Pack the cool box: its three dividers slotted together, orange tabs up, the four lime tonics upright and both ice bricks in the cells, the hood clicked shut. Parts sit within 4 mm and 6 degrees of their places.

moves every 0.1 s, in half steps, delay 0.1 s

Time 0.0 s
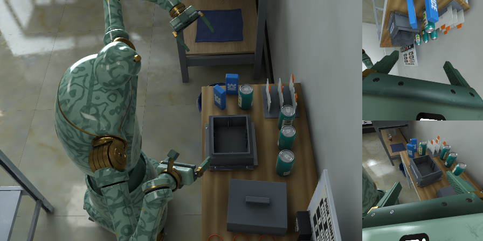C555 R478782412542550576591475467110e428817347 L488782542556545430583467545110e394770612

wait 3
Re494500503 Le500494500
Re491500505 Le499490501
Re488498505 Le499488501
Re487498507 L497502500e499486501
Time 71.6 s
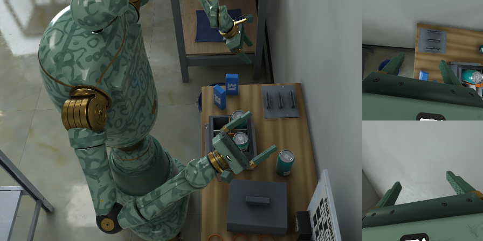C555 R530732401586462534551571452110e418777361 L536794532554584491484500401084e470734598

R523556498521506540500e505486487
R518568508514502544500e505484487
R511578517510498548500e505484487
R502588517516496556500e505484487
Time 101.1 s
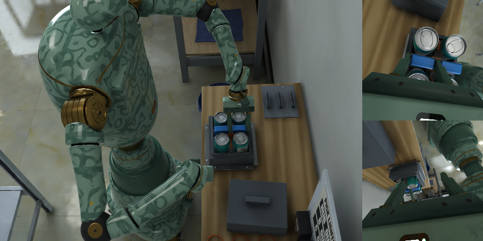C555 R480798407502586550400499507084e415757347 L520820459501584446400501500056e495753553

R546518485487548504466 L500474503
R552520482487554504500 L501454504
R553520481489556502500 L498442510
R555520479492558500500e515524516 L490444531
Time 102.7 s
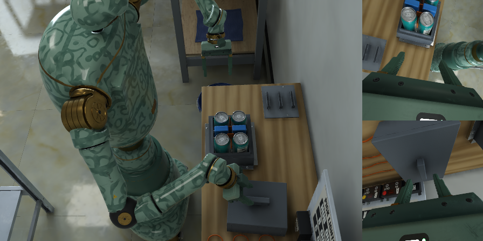C555 R524814391555583495509501600050e427778365 L502798513501584446400501500084e467734600

R503500497 L484494542
L492498521
L498500507
R500500500
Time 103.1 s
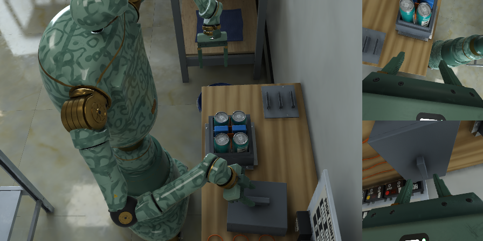C555 R525814391557582493513500599050e427779367 L500796520501584446400501500084e458730606

hold
hold
hold
R504514502
R511530503499502501500
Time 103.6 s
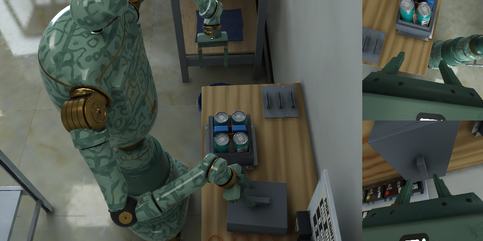C555 R525815391557582493513500599050e427779367 L500797520500584446400501500084e458730606

R518542502
R524542499
R523534498
R516522496
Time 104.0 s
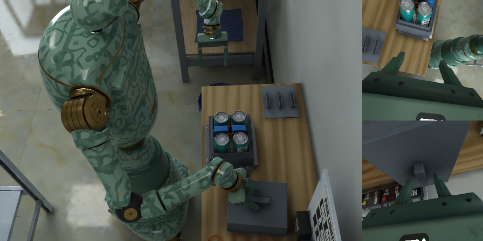C555 R529824391556582492513501599050e430781371 L500797520500584446400501500084e458730606

R507512499
R503506500
hold
hold
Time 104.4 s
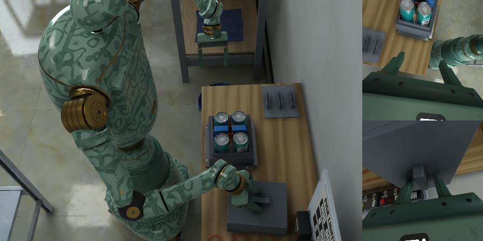C555 R531826391556582492513501599050e432782372 L500797520500584446400501500084e458730606

R500498500500500500460
R499498499500500500460
R500500500500500500461
R500500500
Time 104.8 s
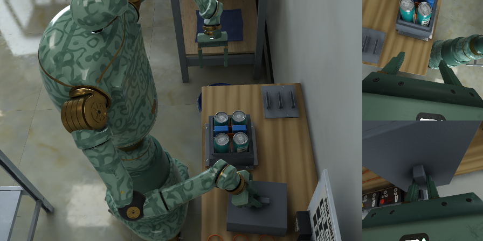C555 R531826391556582492513501599019e432782372 L500797520500584446400501500084e458730606

hold
hold
R500482500
R499460501
R499432501
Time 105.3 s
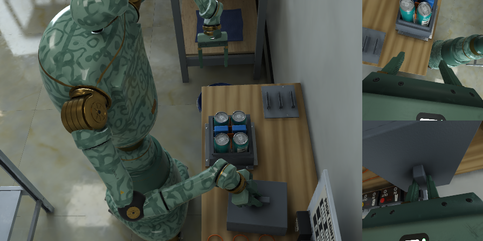C555 R531822391556582492513501599019e432781371 L500797520500584446400501500084e458730606

R498412504
R497402517
R495400527
R492412538501496501500
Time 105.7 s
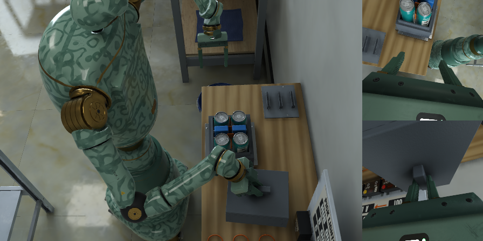C555 R531805393556582492513501599019e435778370 L500797520500584446400501500084e458730606

R490428548500488506500
R488448546497474508500
R490464542495462513500
R489472543497456514500
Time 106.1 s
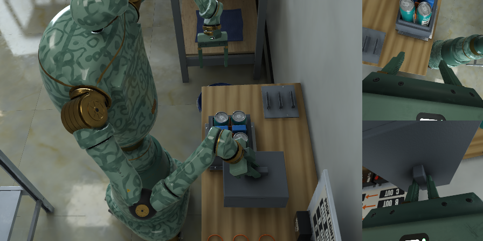C555 R528791402553585498499503600019e441775370 L500797520500584446400501500084e458730606

R486474546497454514500
R485476552497454511500
R484478556498452510500
R484480562501452510500
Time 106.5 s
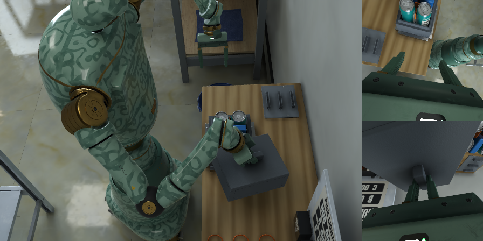C555 R525786413543589512465504594019e447770370 L500797520500584446400501500084e458730606

R482482566503454509500
R481484567504454504500e525496524
R479484569503452503500e522500526
R481484564504452502500e523498525
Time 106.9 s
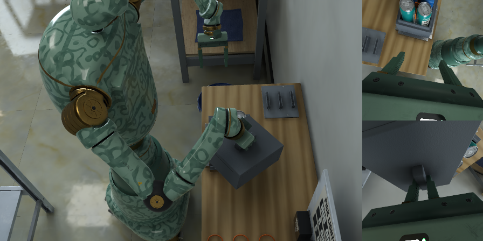C555 R521782427532591527435500576019e453767373 L500797520500584446400501500084e458730606

R484488559506454500500
R484494553508454500500
R484496550510454499500
R481504562510454496500
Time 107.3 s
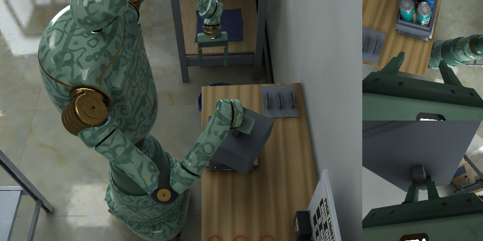C555 R518780440519590540412497548019e458767378 L500797520500584446400501500084e458730606

R476516577512454495500e507528551
R476532583512456495500e498540562
R479540574512460495500e491540561
R484536553510470493500
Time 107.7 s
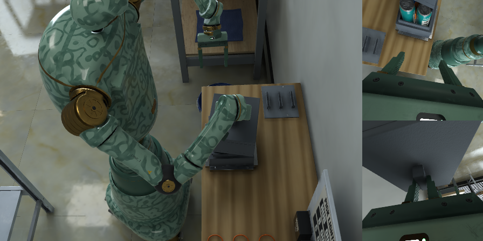C555 R513785456506585552401498515019e459773388 L500797520500584446400501500084e458730606

R489526532507482496500
R494514517504490499500
hold
hold
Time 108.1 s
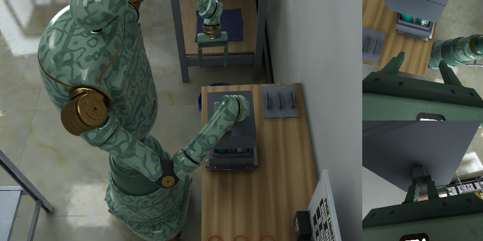C555 R511790463500582557400500501019e457778396 L500797520500584446400501500084e458730606

hold
R499510499499500499500
R499524501
R499540501
R500552500
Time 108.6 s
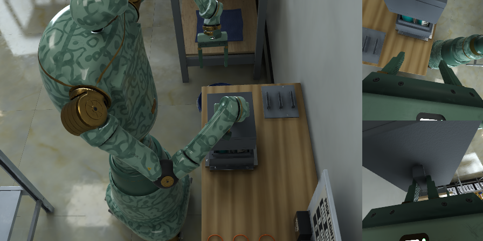C555 R511793463501583556400500501019e456779396 L500797520500584446400501500084e458730606

R500554500
R499548501e475526518
R499536499e480520516
R499526499e486512508
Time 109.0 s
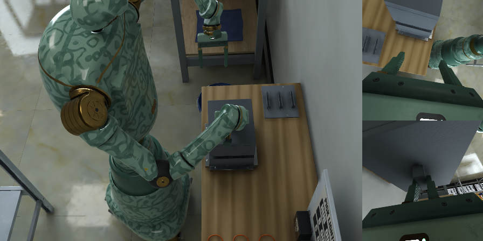C555 R511804463501583556400500501019e451784399 L500797520500584446400501500084e458730606

R499518501
R500518500
R499518499
R499524499
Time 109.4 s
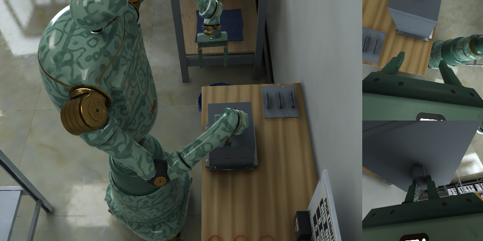C555 R511808463501582557400500501019e449785401 L500796520501584446400501500084e458730606

R500524500
hold
hold
R500516500
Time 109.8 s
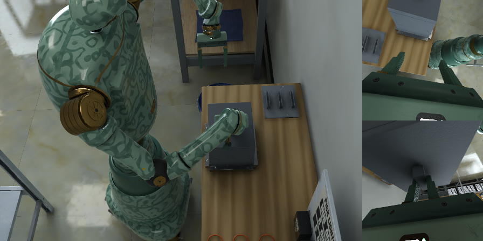C555 R511808463501582557400500501019e449785401 L499797520501584446400501500084e458730606

R500510500
R500502500
R500494500
hold
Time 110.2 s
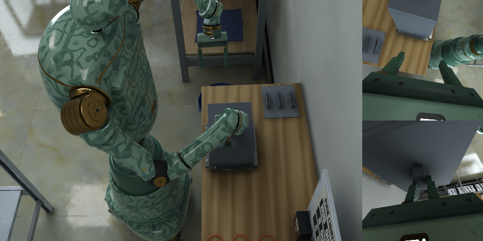C555 R511808463501582557400500501019e449786400 L500797520500584446400501500084e458730606

hold
hold
hold
R500498500500500500500
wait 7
R500500500500500500537
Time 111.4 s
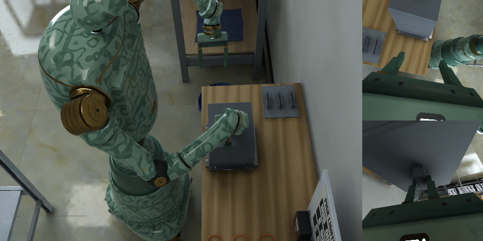C555 R511808463501582557400500501019e449785400 L500797520500584446400501500084e458730606

hold
hold
hold
R499496499
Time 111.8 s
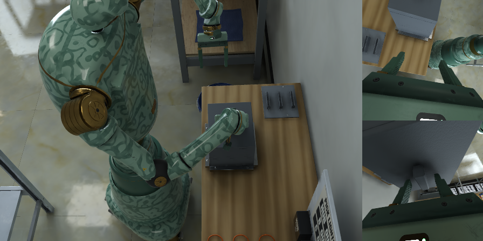C555 R511808463501582557400500501056e449785400 L500797520500584446400501500084e458730606

R499486499
R497474497
R497460494
R499446490500500500540
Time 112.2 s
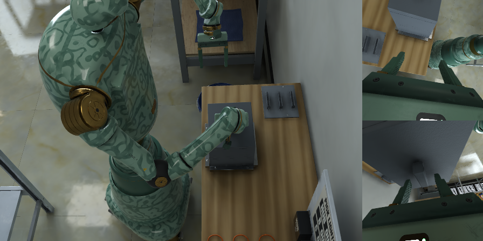C555 R511804463501582557400500501056e451783398 L500797520500584446400501500084e458730606

R501426477500500500540
R500412465500500500540e531458457
R499406457500500500514e531450452
R497408459e530446450
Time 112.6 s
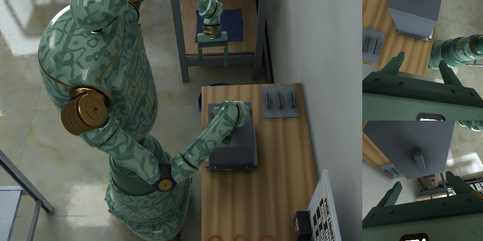C555 R511790458502583556400501502108e456778392 L500797520500584446400501500084e458730606

R497428467e524452461
R499452479e515466475
R499476490
hold
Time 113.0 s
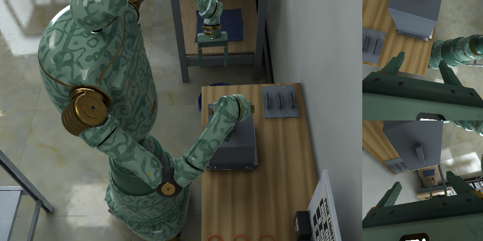C555 R511775451502583556400501502110e461768383 L500797520500584446400501500084e458730606

hold
R500498500
hold
hold
hold
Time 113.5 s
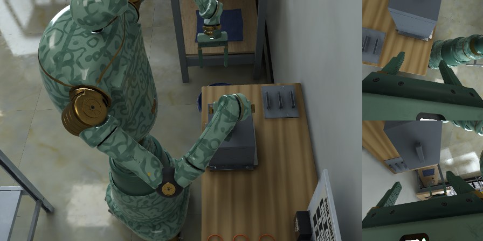C555 R511773450502582556400501502110e461767383 L500797520500584446400501500084e458730606

hold
hold
hold
hold
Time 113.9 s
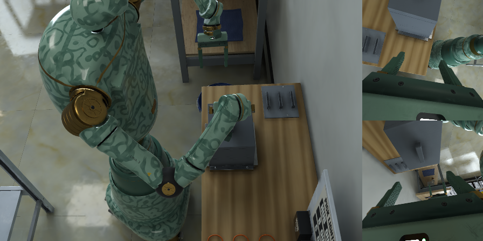C555 R511774450502582557400501502110e461767383 L500797520500584446400501500084e458730606

hold
hold
hold
hold
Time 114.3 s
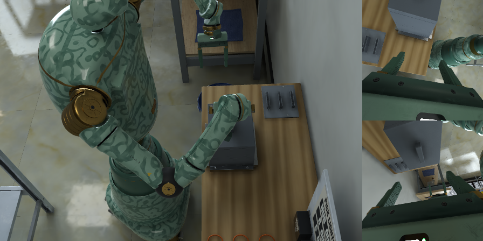C555 R511774450501582557400501502110e461767383 L500797520500584446400501500084e458730606

done
